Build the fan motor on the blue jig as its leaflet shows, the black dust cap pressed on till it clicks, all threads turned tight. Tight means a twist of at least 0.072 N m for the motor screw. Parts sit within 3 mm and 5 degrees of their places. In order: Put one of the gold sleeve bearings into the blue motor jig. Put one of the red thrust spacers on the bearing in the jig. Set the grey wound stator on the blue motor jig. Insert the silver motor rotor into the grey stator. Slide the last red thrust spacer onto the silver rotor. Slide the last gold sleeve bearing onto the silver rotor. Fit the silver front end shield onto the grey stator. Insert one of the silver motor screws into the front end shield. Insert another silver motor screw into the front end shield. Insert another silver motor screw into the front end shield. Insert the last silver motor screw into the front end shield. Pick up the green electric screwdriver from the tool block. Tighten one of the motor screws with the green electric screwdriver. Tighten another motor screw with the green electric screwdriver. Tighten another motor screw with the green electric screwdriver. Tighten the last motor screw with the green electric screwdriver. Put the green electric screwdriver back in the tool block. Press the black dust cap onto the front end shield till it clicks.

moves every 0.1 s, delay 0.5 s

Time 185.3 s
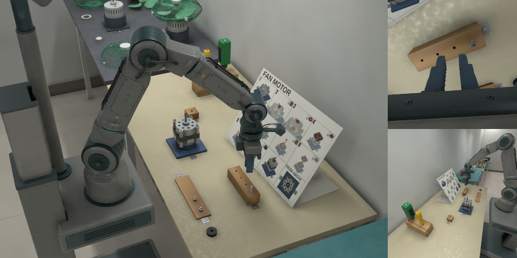C536 R542754539500600501507501400018e470643534

hold
R500507500
R500514501
R500517501
R500514500
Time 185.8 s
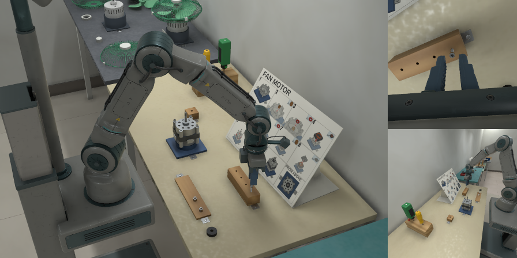C536 R544758532500600501507501400018e474645532

R499509499
hold
R500500500
R500499500500500500482
hold
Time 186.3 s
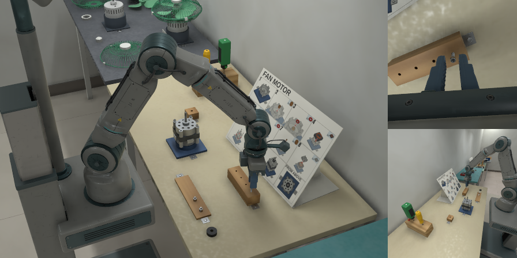C536 R544762532500600500507500400018e476647532

hold
hold
hold
hold
R500494500
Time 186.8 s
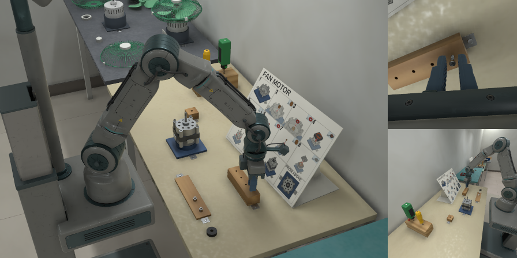C536 R544764532500600500507500400008e477647532

R500486500
R500475501
R498468502
R492465508
R485467516
R476472527
R469477534
R464482538
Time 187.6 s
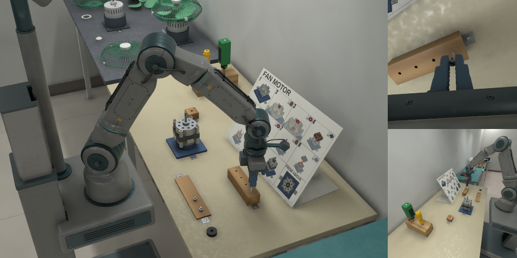C536 R544759532500600500507500400008e474646532

R463485539
R463488539
R463490540
R463491540
R463492540
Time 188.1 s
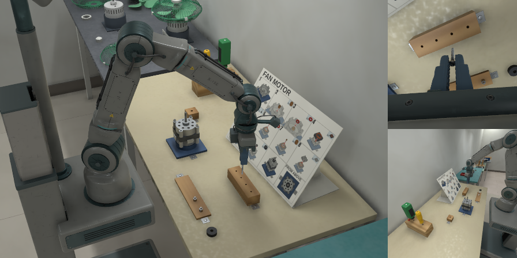C536 R535744542500600500507500400008e459639536

R462494540
R462495541
R463496541
R463498540
R465501537
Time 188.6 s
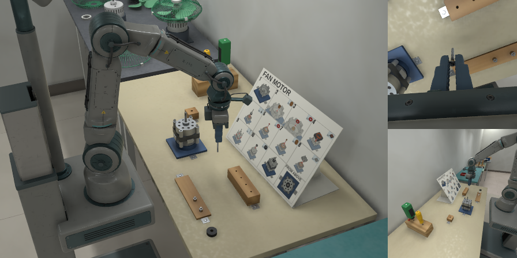C536 R516737562500600500507500400008e442635541

R468503534
R478505524
R487506515
R495505506
hold
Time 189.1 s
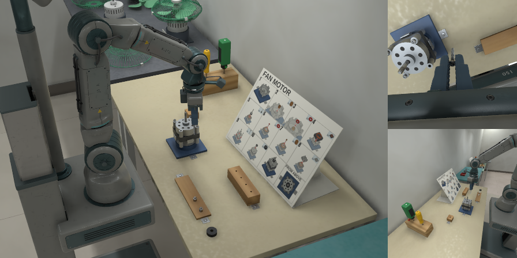C536 R497735583500600500506500400008e431634542

hold
hold
hold
R501504499
R501508499
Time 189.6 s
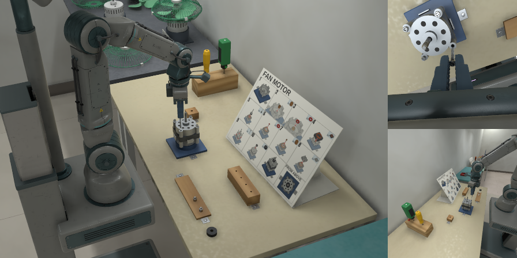C536 R487737594500600500507500400008e429634542

R501510500
R501509500
R500511500
R500515500
R500516500
R500514500
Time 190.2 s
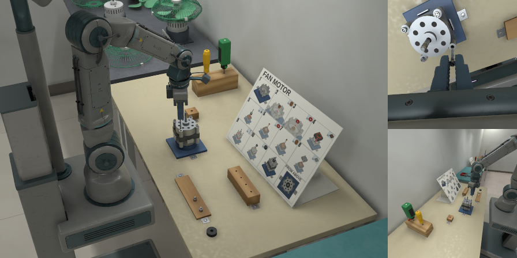C536 R487739593500600500507500400008e431634543

R500514500
R500515500
R500513500
R500509500
R500505500
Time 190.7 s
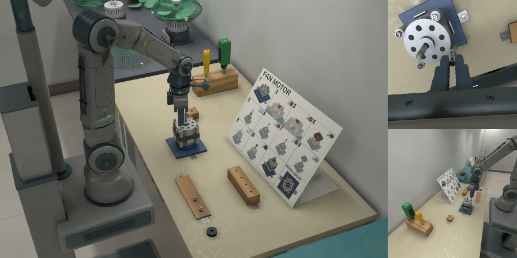C536 R487745593500600501507501400008e435634544

R500502500
hold
hold
R500501500500500500510
R500501500500500500507
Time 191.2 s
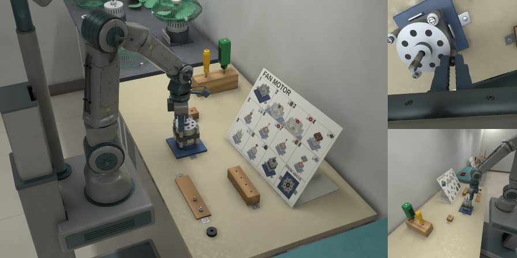C536 R487752593500600501507501400008e440635546

hold
hold
R500496500
R500491500
R499490500
R500494499
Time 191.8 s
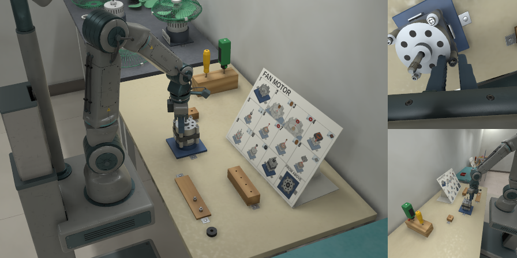C536 R487753594500600501507501400015e441635546

R500498500
hold
hold
R500498500
R500491500e500491500
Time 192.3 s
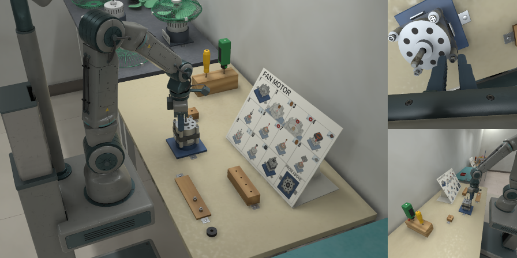C536 R487750594500600501507501400015e438635545

R500482500e501482500
R501475500e500476499
R500473499e497477499
R500474499e496477499
R500477500e499478500
R500481500e502479501
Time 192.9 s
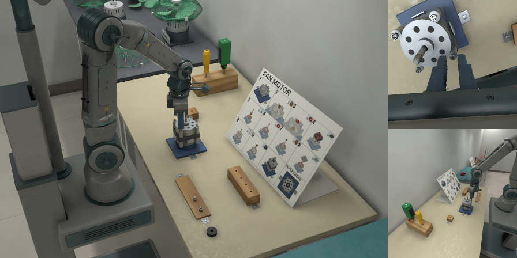C536 R487747594500600501507501400015e437634545

R500487500e506481502
hold
hold
hold
hold
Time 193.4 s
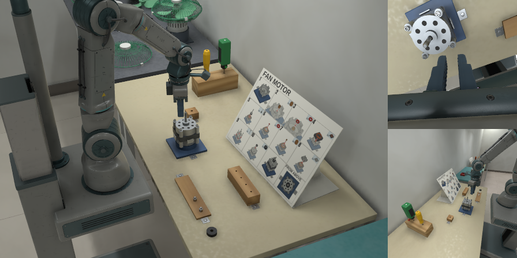C536 R487734594500600501507501400015e437622544

hold
B502500503
B510500515
B522501532
R501501502 B535501549
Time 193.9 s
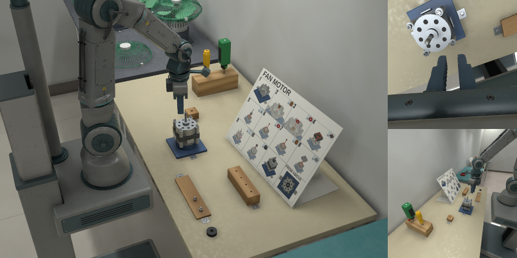C536 R487732593500600501507501400015e438617545

R500501502500499500500 B544502556
B548502563
B548502567
B545502563
B538501554
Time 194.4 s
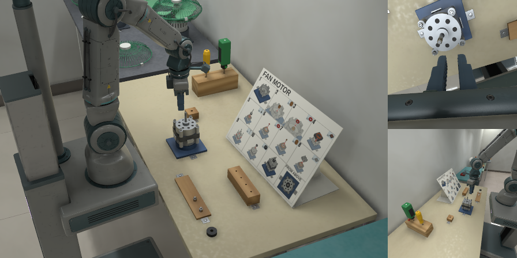C536 R487732601500600501514501401015e441617548

B527501540
B514500521
R500499499
R501499499
hold
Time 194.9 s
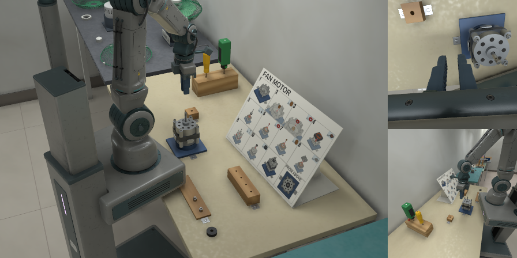C536 R490732627500600501536501407015e457617565

hold
hold
hold
hold
hold
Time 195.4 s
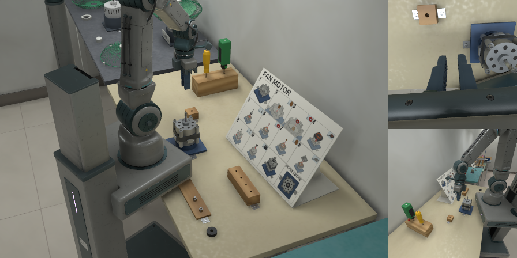C536 R490732633500600501541501409015e461617571

hold
R500499500
R501493502
R504486507
R510479520
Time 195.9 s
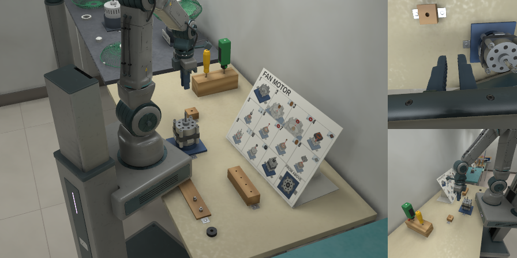C536 R490732633500600501541501409015e461617571

R518476533500500500540
R524477544500500500540
R526481549500500500529
R527485552
R528488553
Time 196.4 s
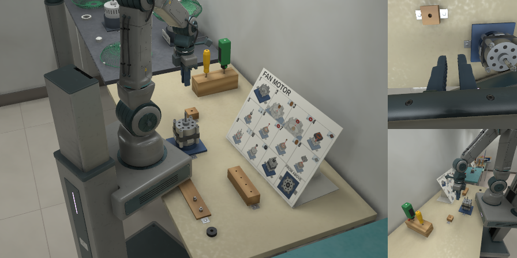C536 R491728635500600501541501409015e460617570

R528489553
R528491553500501499500
R528493553
R528495554
R529496554
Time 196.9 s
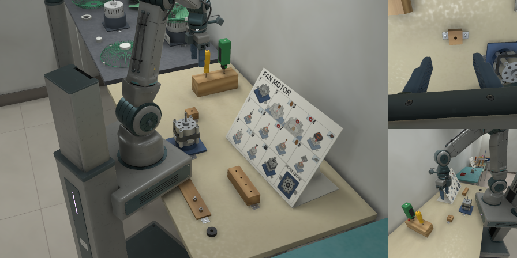C536 R503718659500600501541501409058e474621582

R529497553
R527499551
R525501547
R519505535
R511506522
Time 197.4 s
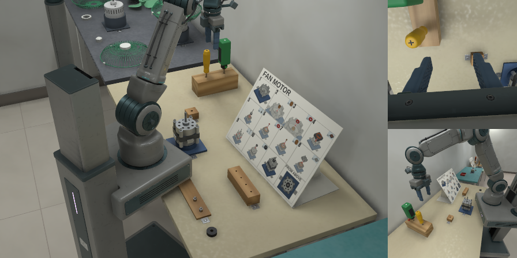C536 R518714686500600500540500408058e489633602

R505503509
hold
R501500500500500500500
hold
hold
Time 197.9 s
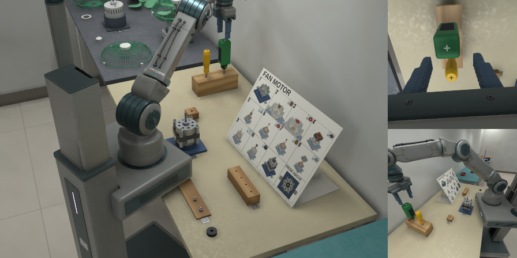C536 R529716708500600500540500408058e498654624

R500505501
R500512501500501499500
R500523501
R500530501500501500500
R501534500e507507501
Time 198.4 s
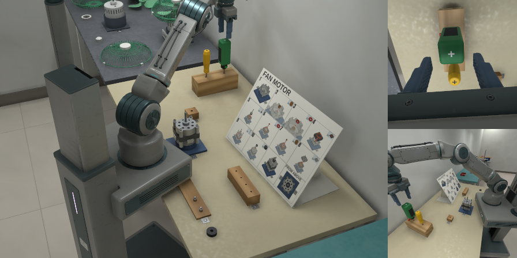C536 R530716710500600500540500408058e498658627

R501533500e507507501
R500526500e505506501
R500516500e503504501
R500507500
R500502500
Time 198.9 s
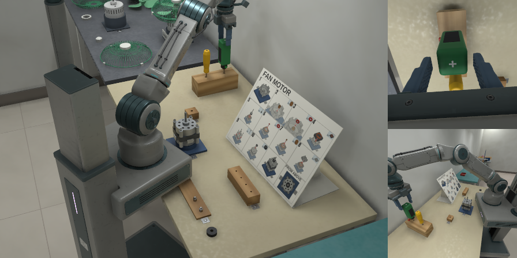C536 R530726710501600500539499408058e499659628

R500500500
R500500500500500500460
R500500500500500500460
R500500500500500500460
R500500500500500500490
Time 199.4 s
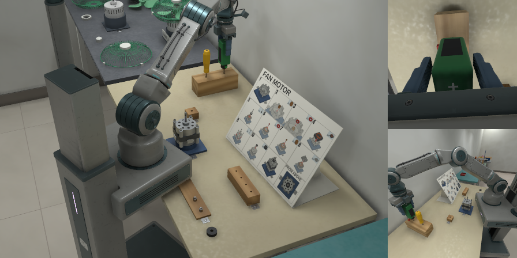C536 R530736710501600500539500408058e501662628

R500500500500500500490
R500500500500500500490
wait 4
R500493500
R500485500
R500470500
R499459499
R499455498
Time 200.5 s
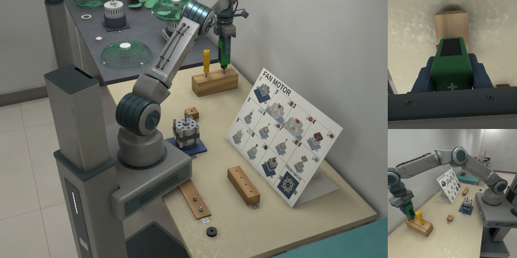C536 R530736710501600499539499408042e501662628

R499458494
R498465480
R497469465
R494475452
R492481447
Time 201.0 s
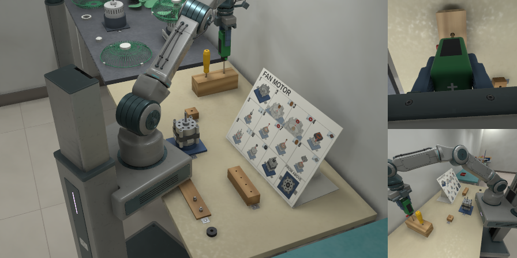C536 R530724710501600499539499408042e499660628

R489487445
R487489444
R485491444e479467452
R484493444
R483494445
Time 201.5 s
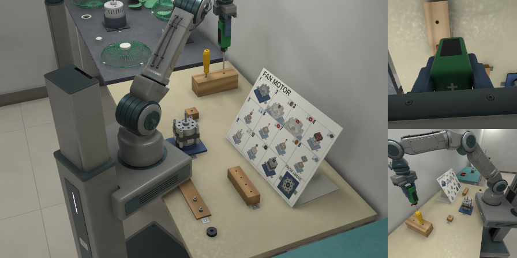C536 R529708695501600500539499408042e496645616

R481495446
R480496447
R479497446
R477497447
R476498448500500500500
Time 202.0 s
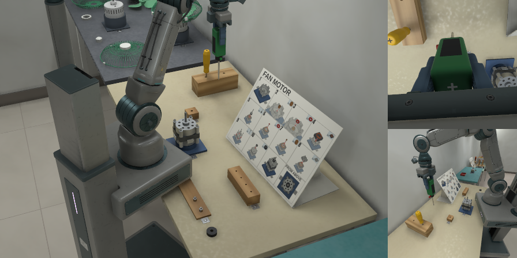C536 R522704667501600500539499408042e486627591

R475500449
R473501450
R473503454
R474505459
R482507471
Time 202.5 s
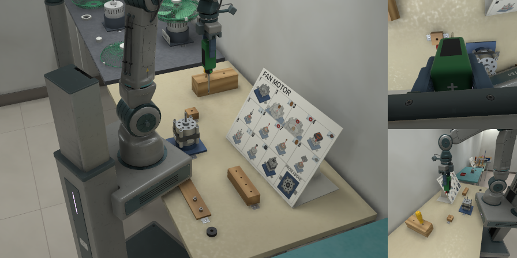C536 R511703640501600500539499408042e465618572

R489507484500500501500
R496504494
hold
R500499500
hold
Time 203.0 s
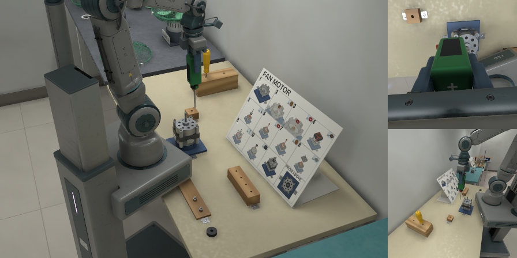C536 R498705616502600500539499408042e440618557

hold
R500501500
R500504501500499500500
R500506501
R500507500
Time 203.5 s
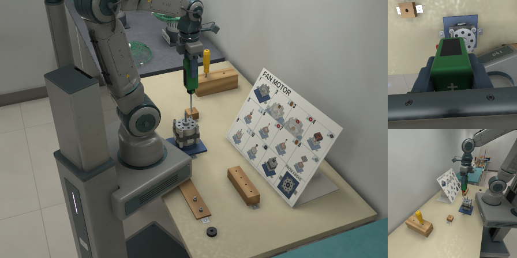C536 R496707613501600500539500408042e436619555

R500508500
R500508500
R500509500
hold
R500510501
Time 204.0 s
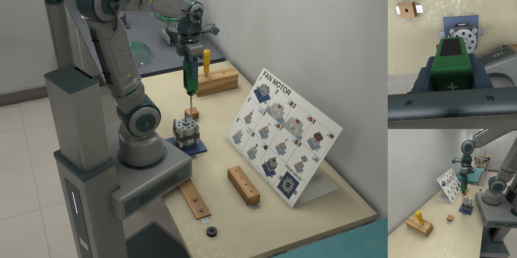C536 R496709614501600500540500408042e437618555

hold
hold
hold
hold
R499510499
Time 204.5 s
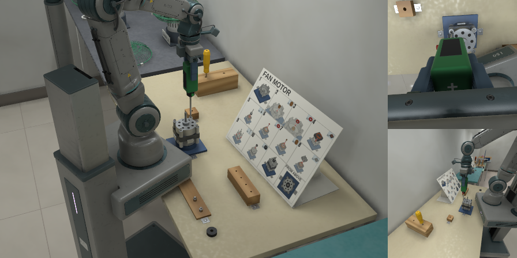C536 R496709613500600499540499408042e438618556

hold
hold
hold
hold
hold
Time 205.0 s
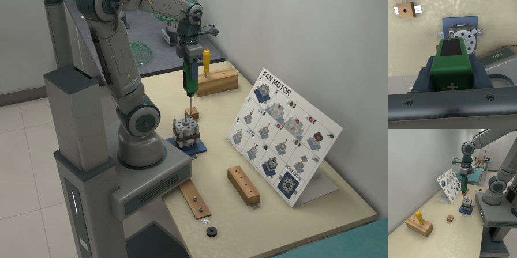C536 R496710614501600499540499408042e437618556

hold
R500509498
hold
hold
R501509500
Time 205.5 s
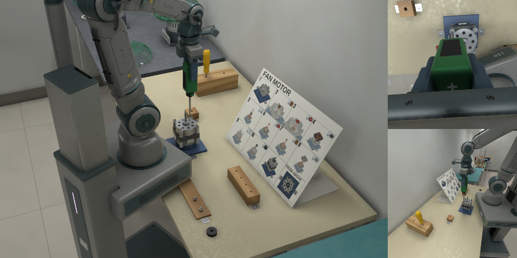C536 R496710614499600500540501408042e438618556

R500509498
hold
hold
hold
hold
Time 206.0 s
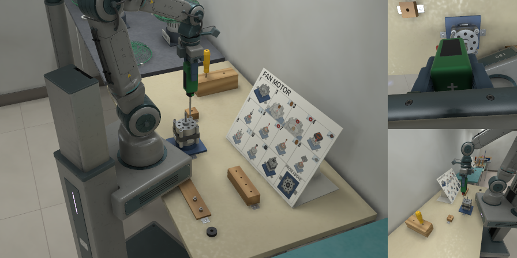C536 R496710614500600502540501408042e438618556

hold
hold
hold
hold
hold
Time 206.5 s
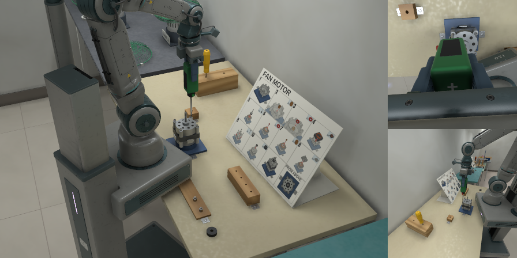C536 R496710614502600500540500408042e437618556

hold
hold
hold
hold
hold
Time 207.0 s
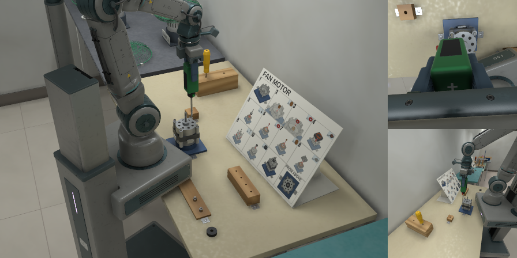C536 R496710614502600500540499408042e437618556

hold
hold
hold
hold
hold
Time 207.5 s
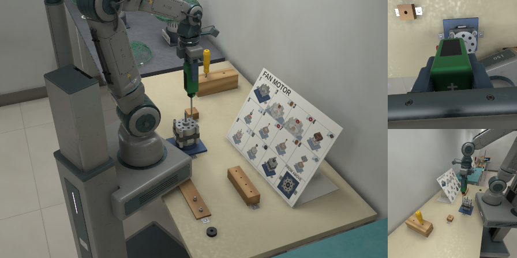C536 R496710614502600500540499408042e437618556

hold
hold
hold
hold
hold
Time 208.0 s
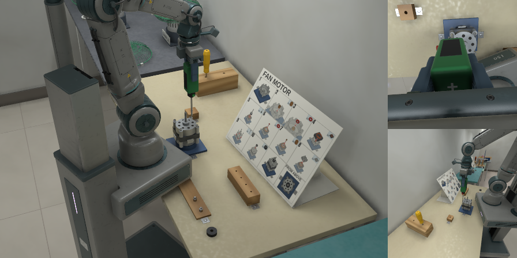C536 R496710614502600500540499408042e437618556

hold
hold
hold
hold
R499505499
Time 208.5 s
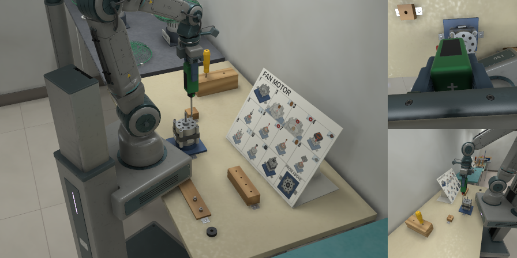C536 R496710614502600500540499408042e437618556

R498502499
R498497499
R498493500
R500489500
R500488500
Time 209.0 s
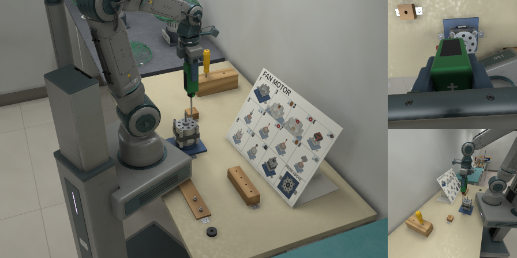C536 R496710614502600500540499408042e437618556

R500491500
hold
hold
hold
hold
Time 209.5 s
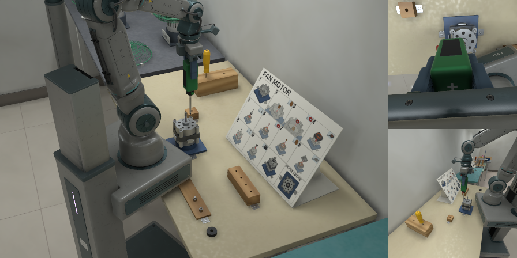C536 R496708614501600500540500408042e437618555

R501503500
R501506500501499499500
R501507500
R500506500
R500507500
R500508500
R500506499
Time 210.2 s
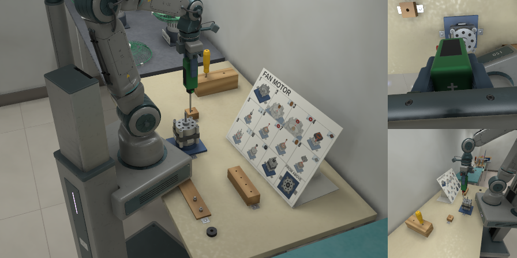C536 R496707614501600500540500408042e436619555

R501505500500500499500
R501505500
hold
R501506500
R501506500
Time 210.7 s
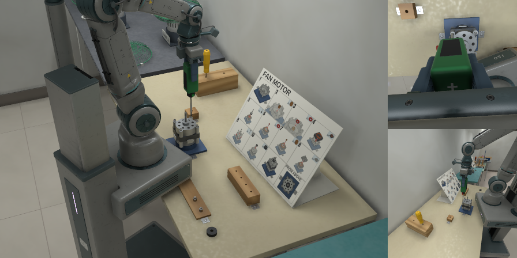C536 R496711614501600501541500409042e437618555

hold
hold
hold
hold
hold
